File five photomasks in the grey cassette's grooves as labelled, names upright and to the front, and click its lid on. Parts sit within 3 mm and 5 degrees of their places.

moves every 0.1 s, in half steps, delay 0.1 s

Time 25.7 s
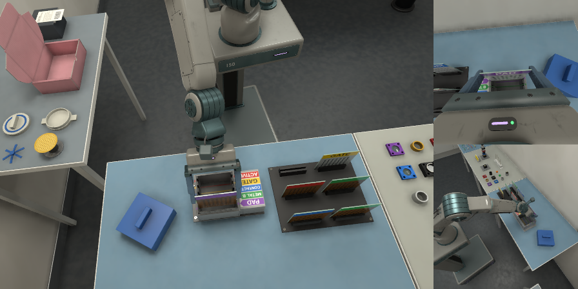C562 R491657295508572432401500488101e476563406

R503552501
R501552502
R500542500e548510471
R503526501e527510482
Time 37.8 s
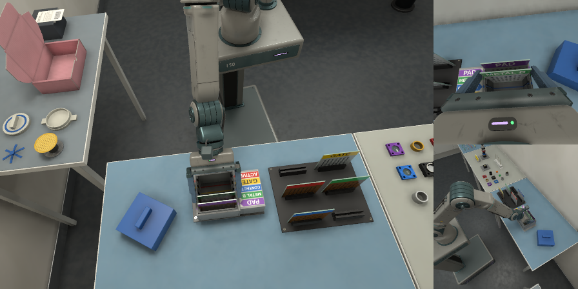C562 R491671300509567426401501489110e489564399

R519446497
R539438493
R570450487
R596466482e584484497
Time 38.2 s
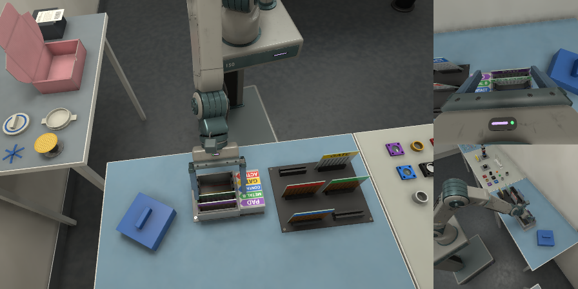C562 R493662299508567426401501489110e490560404

R605486478e605494488
R608496479e608502486
R608498479e607508487
R608498479e600512491
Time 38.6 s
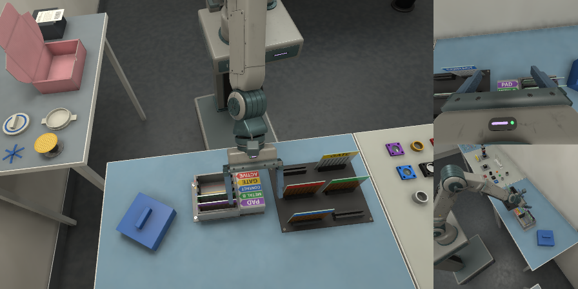C562 R515657295509567427401501489110e509558402

R607500480e594518493
R605502481e586520496
R599506482501500502500e578524494
R589514482e568528493
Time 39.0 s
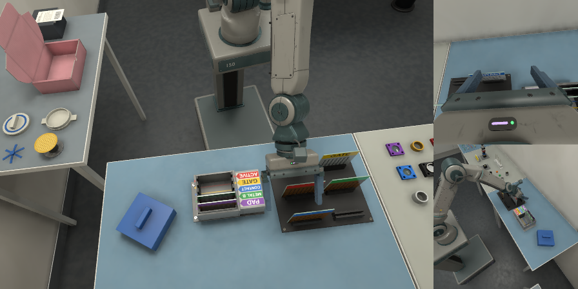C562 R540658291509568427401501489110e529561401

R563520487e552528492
R536522493
R513516498
R504508499
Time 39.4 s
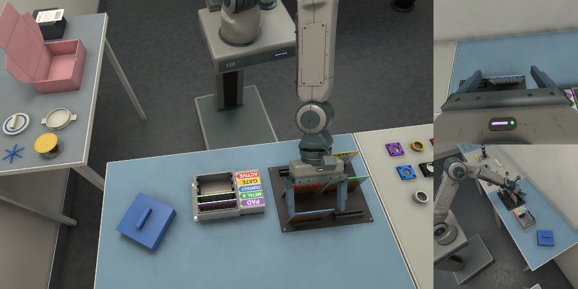C562 R552662288509568427401501489110e540566399

hold
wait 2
R499510498
R499520498499500498500
R502530499
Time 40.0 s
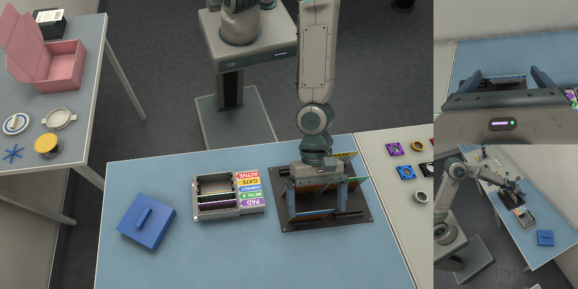C562 R552663288509568427401501489110e542568399

R501534502
R500532500
R497526499
R500514500
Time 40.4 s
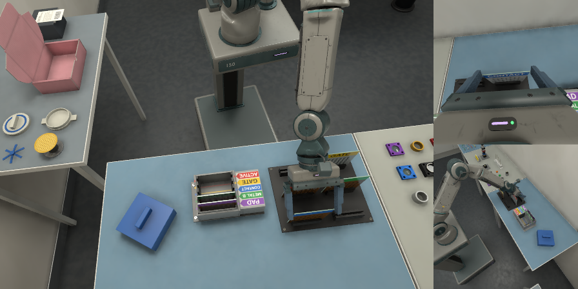C562 R552669288509568427401502489110e546572397

hold
hold
R500500500500500500478
hold
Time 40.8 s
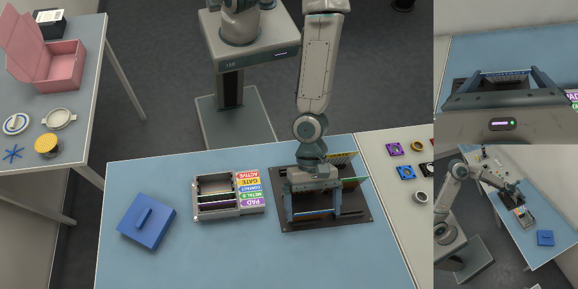C562 R552671288509568427401502489110e547573396

hold
hold
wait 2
R500484500
R500464500
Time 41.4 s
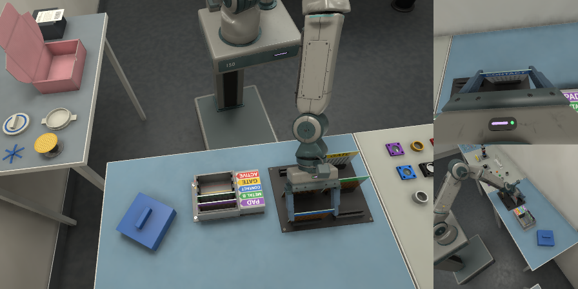C562 R552671288509568427401502489101e547573396

R498434501
R498410501
R485396503
R468398507
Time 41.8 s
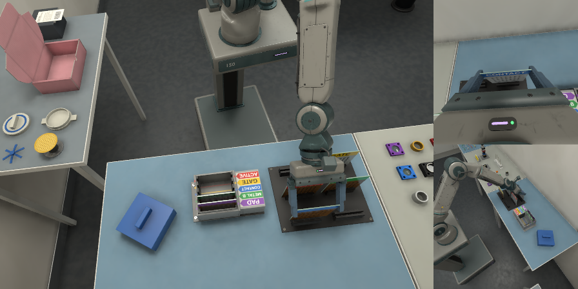C562 R552659288509568427401501489101e540566400

R442418514
R419444523
R403470528500500500500
R396488528
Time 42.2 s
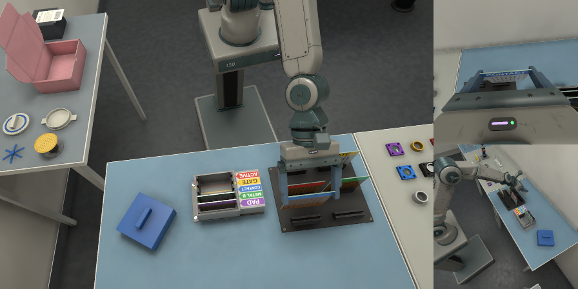C562 R541642291509567427401501489101e521555406

R395498529
R395500529
R395500529
R396502528
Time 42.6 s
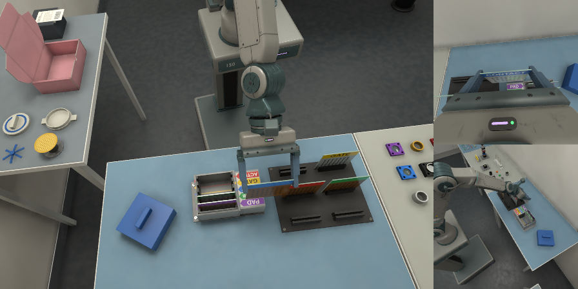C562 R522640296509567427401501489101e505551412

R398508527
R406516524
R422532520
R441544515
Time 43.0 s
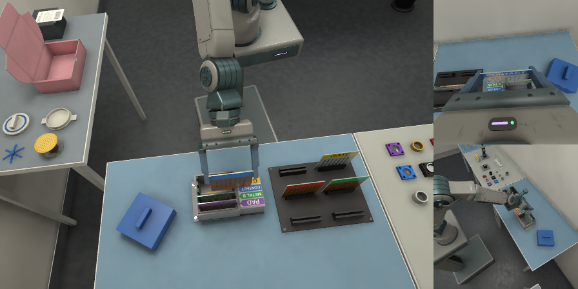C562 R498642303509567427401501489101e487551417

R466548510
R486540504501502502500
R498522501
R502508499
